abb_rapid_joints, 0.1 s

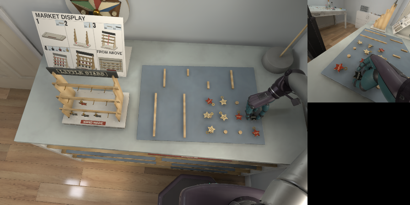R joints 42 95 37 46 -20 86 -108, 477 -167 24, -43 -4 -90, -11 99 1, 17, tips 15 24 124, 15 69 126, 6 43 74, -10 40 66, -21 39 60. Torso joints 896. Base. Camera 122 230 988, 38 7 -92, 9 -100 -4
MoveAbsJ [41.6,94.5,36.7,45.8,-19.5,85.9,-107.6], vmax, fine, tool0;
g_MoveTo 17.1;
Set_thumb [14.6,24.1,124.3];
Set_index [15.2,69.0,125.6];
Set_middle [5.9,43.3,73.8];
Set_ring [-9.7,40.2,65.6];
Set_little [-21.2,39.0,59.5];
Set_torso [896.1];
Set_base [0.0,0.0,0.0];

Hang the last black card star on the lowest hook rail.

MoveAbsJ [41.5,94.6,36.7,45.8,-19.5,86.0,-107.6], vmax, fine, tool0;
g_MoveTo 15.2;
Set_thumb [14.7,26.5,124.3];
Set_index [15.2,66.1,125.6];
Set_middle [5.7,43.4,73.3];
Set_ring [-9.8,40.2,65.3];
Set_little [-21.0,39.0,59.5];
Set_base [0.0,0.1,0.0];
